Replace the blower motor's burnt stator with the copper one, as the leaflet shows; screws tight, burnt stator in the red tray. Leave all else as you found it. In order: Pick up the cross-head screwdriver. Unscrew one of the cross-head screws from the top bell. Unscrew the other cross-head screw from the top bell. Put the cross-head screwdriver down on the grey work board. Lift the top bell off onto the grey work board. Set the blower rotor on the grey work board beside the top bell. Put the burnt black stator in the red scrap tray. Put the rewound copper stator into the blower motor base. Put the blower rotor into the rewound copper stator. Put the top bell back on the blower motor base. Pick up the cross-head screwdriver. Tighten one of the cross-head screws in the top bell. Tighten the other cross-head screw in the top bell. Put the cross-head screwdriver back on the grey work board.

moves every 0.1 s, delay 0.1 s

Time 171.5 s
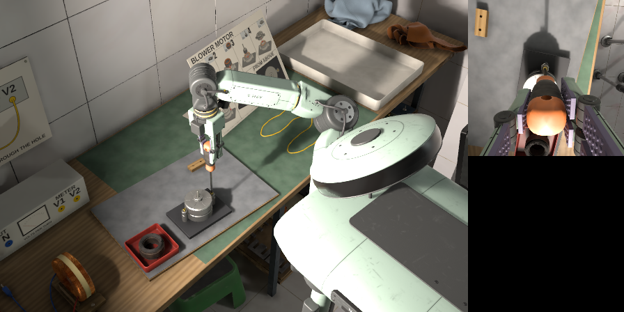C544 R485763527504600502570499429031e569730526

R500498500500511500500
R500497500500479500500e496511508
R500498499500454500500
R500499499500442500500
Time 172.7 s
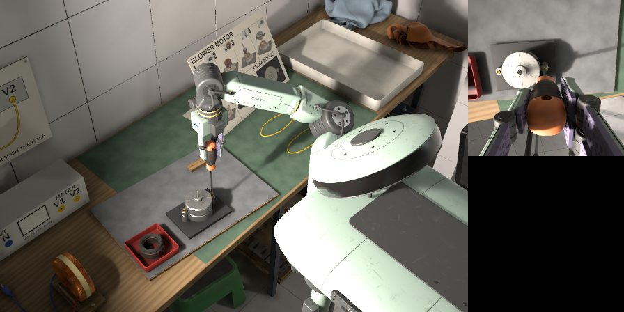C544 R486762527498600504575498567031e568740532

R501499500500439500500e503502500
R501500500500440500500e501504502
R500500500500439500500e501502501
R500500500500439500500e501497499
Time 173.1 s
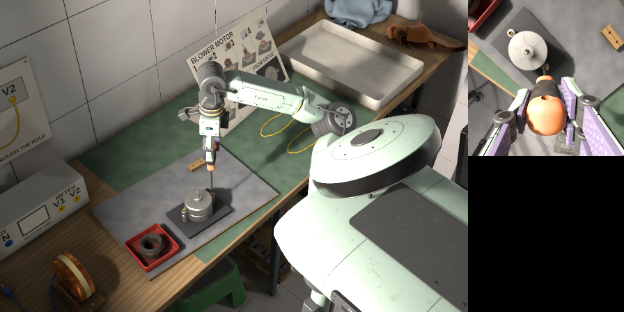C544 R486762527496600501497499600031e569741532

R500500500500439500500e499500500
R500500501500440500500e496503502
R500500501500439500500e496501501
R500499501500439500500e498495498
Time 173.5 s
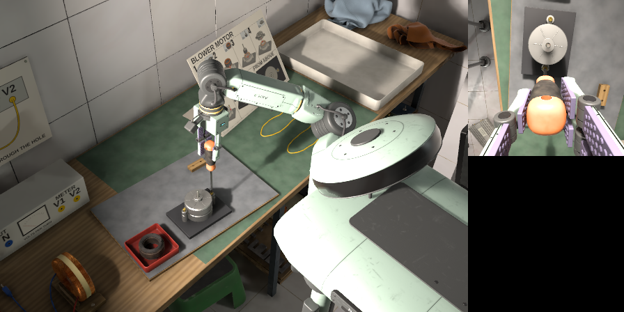C544 R486762527496600497422498562031e569742532

R500499500501440500500e495498500
R500500500501439500500e494500501
R499500500500444500500e496497499
R500500500500463499500e499494497
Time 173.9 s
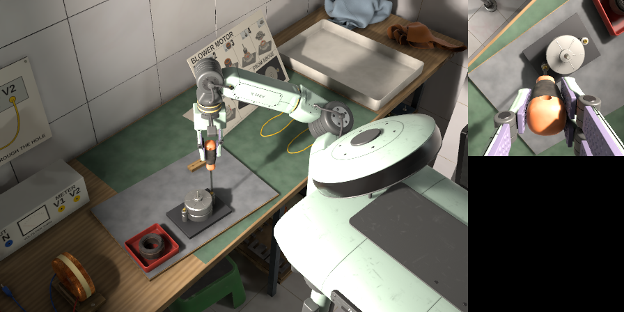C544 R486762527499600496402498480031e567741532

R500499500500486500500
R500500500
hold
hold
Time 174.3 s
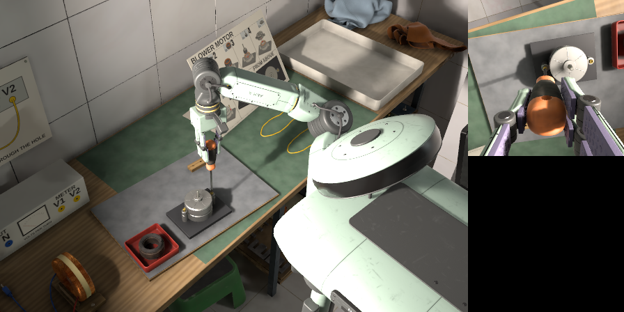C544 R486762527501600496414498449031e567740532

R500503500
R500505500500504500500
R500504500500524500500
R500503500500546500500e514479486
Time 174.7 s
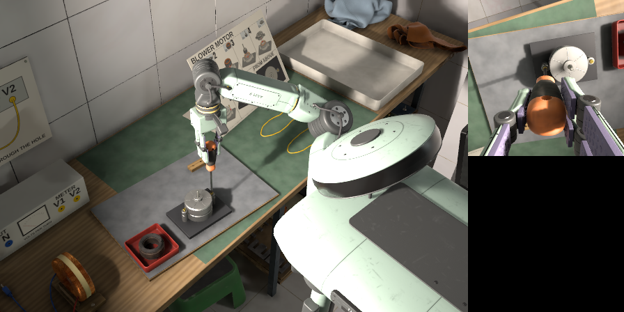C544 R486763527501600496413498451031e567740532

R500503500500558500500e515479485
R500503500500561500500e511486489
R500503500500561499500e506496496
R500503500500561500500e504502500
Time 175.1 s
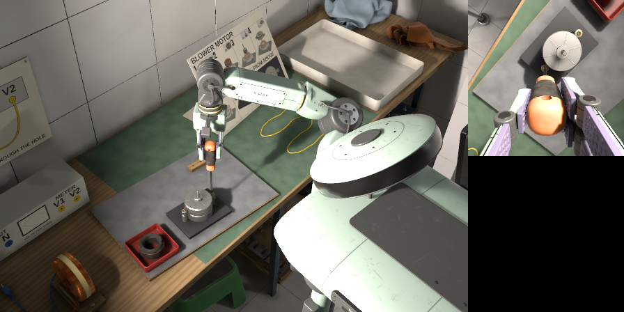C544 R486763527497600496403498523031e572733527

R500503500500561500500e502504502
R500503500500560500500e502499499
R500503500500561499500e501497498
R500503500500561499500e499499500
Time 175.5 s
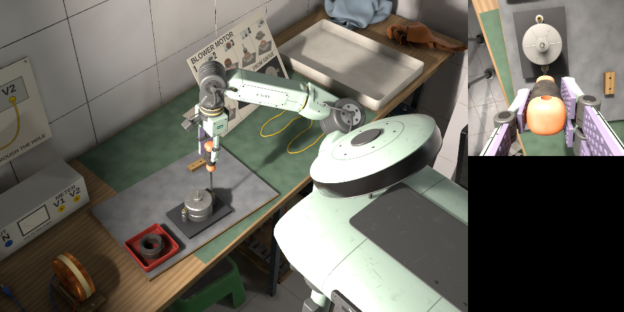C544 R486763527495600499454498589031e574733526

R500503500500561500500e497502502
R500503500500562500500e496500501
R499503500500561499500e495499500
R499503501500561499500e495495498
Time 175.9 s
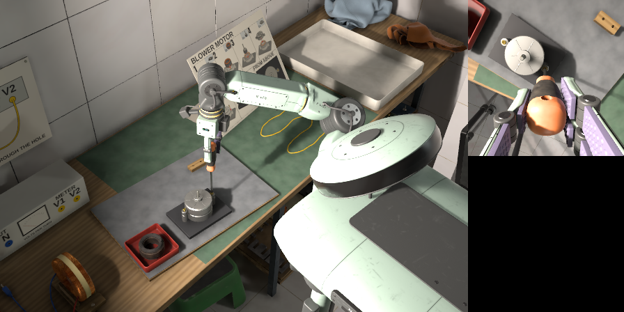C544 R486763527496600503539499592031e573733526

R500503501500562500500e495497499
R500503501500561500500e495501502
R500503500500561500500e494499501
R499503501500561499500e496496499
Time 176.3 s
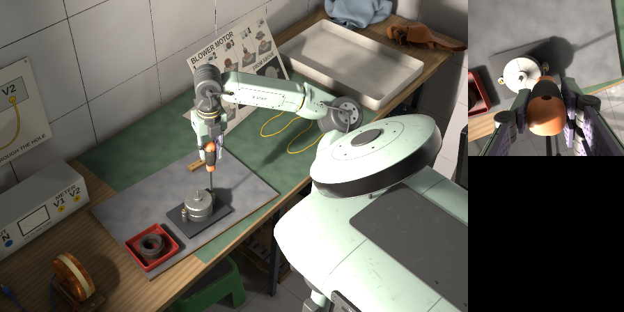C544 R486763527500600505596499529031e571732526

R500503500500561500500e496497499
R500503501500562500500e495503503
R500503501500561500500e498496498
R500502501499557500500
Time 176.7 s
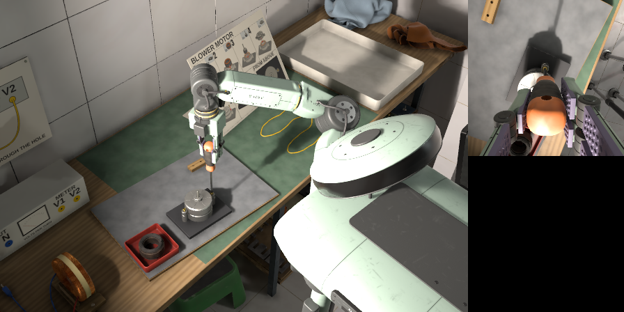C544 R486763527503600503584499446031e569731526

R500500500500537500500
R500498500500511500500
R499497500500479499500e495510508
R500498500500454500500
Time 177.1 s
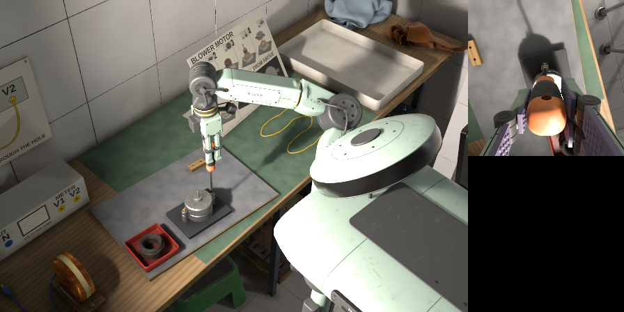C544 R486763527504600501546499411031e570727523

R500499499500441500500
R500500500500440500500e494521514
R500500499500439499500
R500500500500439500500e498514508
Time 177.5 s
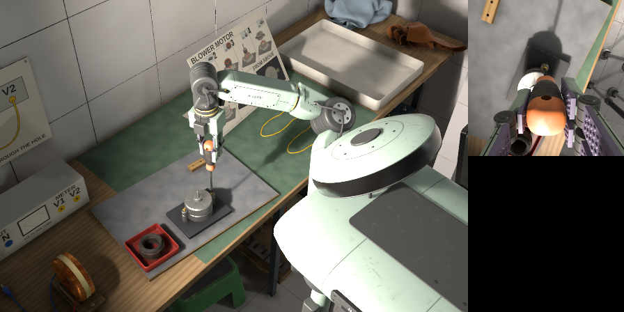C544 R486762527503600503594499465031e567736529

R500500500500440500500e502507503
R501500500500440500500e506502500
R501500499500439500500e505502500
R500500500500439500500e506501499
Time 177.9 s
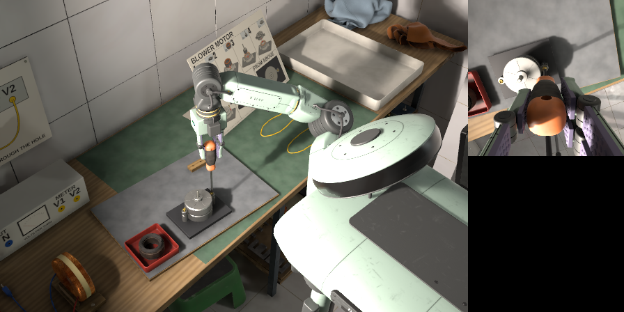C544 R486762527499600504587498549031e567740531

R500500500500439500500e504502500
R500499500500440500500e502505502
R501500500500439500500e502504502
R500500501500439500500e503499499
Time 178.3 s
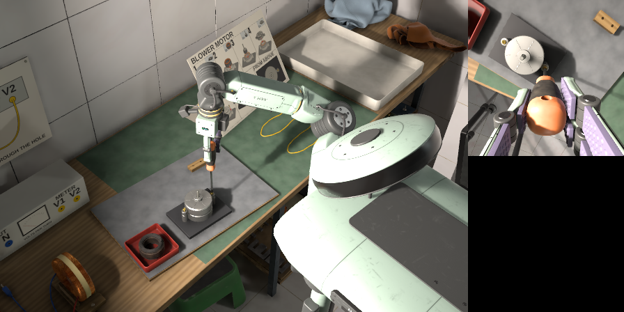C544 R486762527496600502519498598031e569741532

R500500500500440500500e501499499
R500499500500440500500e497503502
R500500500500440500500e497502502
R500500501500439500500e498497499
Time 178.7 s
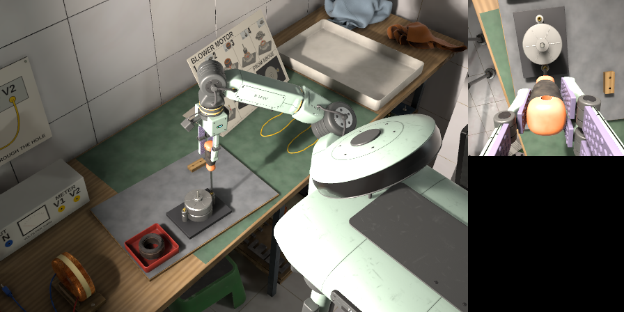C544 R486762527496600499437498577031e569742532

R500500500500439500500e497497499
R500499500500440500500e494501501
R500500500500439500500e494499501
R500500500500444500500e497493497
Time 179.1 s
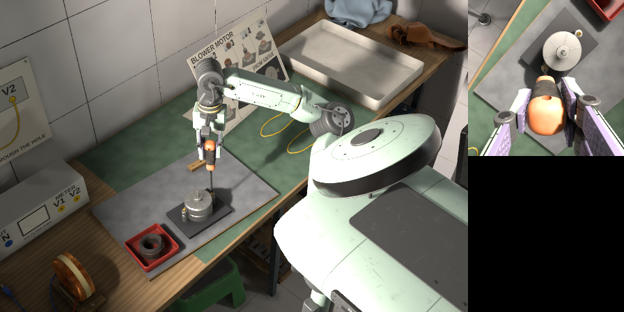C544 R486762527498600496400498501031e568741532

R500499500501463500500e500491496
hold
R500500500500498500500
hold
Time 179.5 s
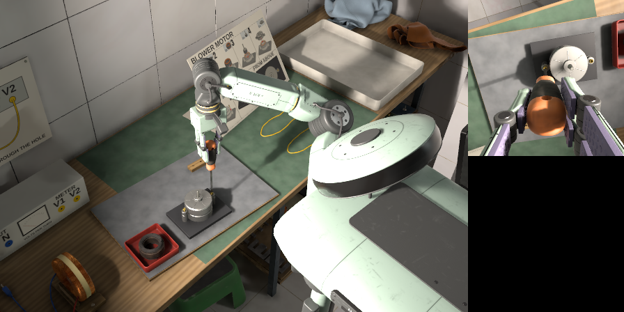C544 R486762527501600496414499449031e567739531

hold
R500503500
R499505500500503500500
R500504500500524500500
